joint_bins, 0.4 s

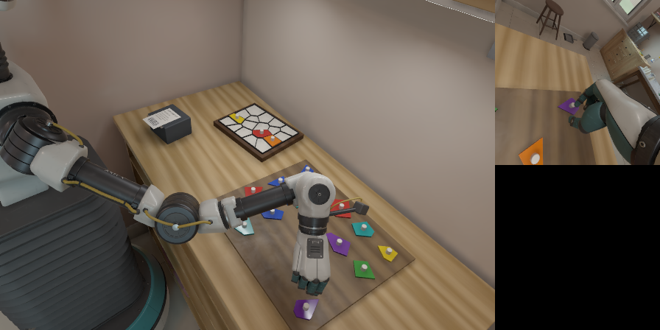R joints 53 45 54 -8 -112 92, 411 -690 72, 0 1 -100, -65 -76 0, 11, tips 15 28 125, 15 65 126, 6 44 74, -10 41 66, -21 39 59. Torso joints 233. Base. Camera 42 -864 772, 48 55 -68, 78 -63 4

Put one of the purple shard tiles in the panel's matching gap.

132 130 103 130 135 147 30 128 128 128 128 128 128 128 128 128 128 128 128 128 128 128 128 128 128 128
